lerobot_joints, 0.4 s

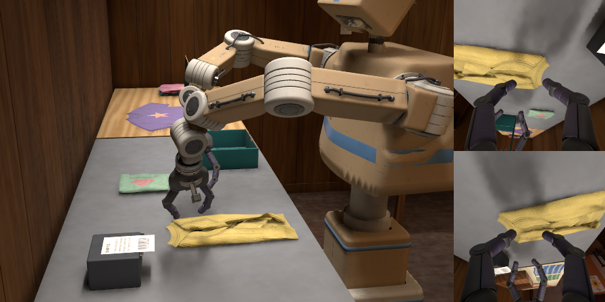R joints 104 15 -113 79 -52 25 -7, 458 -80 109, -2 37 -93, -98 19 10, 44, tips 0 -31 146, 0 30 146. L joints 106 8 -126 68 -38 35 -5, 495 70 101, -1 -39 -92, 98 17 -9, 45, tips 0 31 146, 0 -30 147. Torso joints 461. Base. Camera 556 1190 628, -13 -94 -32, -99 13 0
{"right_j1.pos": 103.9, "right_j2.pos": 15.1, "right_j3.pos": -112.9, "right_j4.pos": 79.0, "right_j5.pos": -52.1, "right_j6.pos": 24.6, "right_j7.pos": -7.0, "right_grip.pos": 35, "right_thumb_x.pos": 0.0, "right_thumb_y.pos": -30.7, "right_thumb_z.pos": 146.1, "right_index_x.pos": 0.0, "right_index_y.pos": 30.2, "right_index_z.pos": 146.4, "left_j1.pos": 105.8, "left_j2.pos": 8.2, "left_j3.pos": -126.1, "left_j4.pos": 68.0, "left_j5.pos": -38.2, "left_j6.pos": 34.5, "left_j7.pos": -5.4, "left_grip.pos": 36, "left_thumb_x.pos": 0.0, "left_thumb_y.pos": 31.2, "left_thumb_z.pos": 146.1, "left_index_x.pos": 0.0, "left_index_y.pos": -30.2, "left_index_z.pos": 146.7, "t1.pos": 460.9, "forward.pos": 0.0, "left.pos": 0.0, "turn_left.pos": 0.0}

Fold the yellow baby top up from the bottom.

{"right_j1.pos": 100.1, "right_j2.pos": 7.2, "right_j3.pos": -118.6, "right_j4.pos": 60.8, "right_j5.pos": -47.5, "right_j6.pos": 33.5, "right_j7.pos": -19.9, "right_grip.pos": 36, "right_thumb_x.pos": 0.0, "right_thumb_y.pos": -30.8, "right_thumb_z.pos": 146.1, "right_index_x.pos": 0.0, "right_index_y.pos": 30.9, "right_index_z.pos": 146.4, "left_j1.pos": 100.6, "left_j2.pos": 1.2, "left_j3.pos": -131.7, "left_j4.pos": 53.0, "left_j5.pos": -33.6, "left_j6.pos": 43.6, "left_j7.pos": -14.5, "left_grip.pos": 36, "left_thumb_x.pos": 0.0, "left_thumb_y.pos": 31.3, "left_thumb_z.pos": 146.1, "left_index_x.pos": 0.0, "left_index_y.pos": -30.9, "left_index_z.pos": 146.7, "t1.pos": 460.8, "forward.pos": 0.1, "left.pos": -0.1, "turn_left.pos": 0.0}
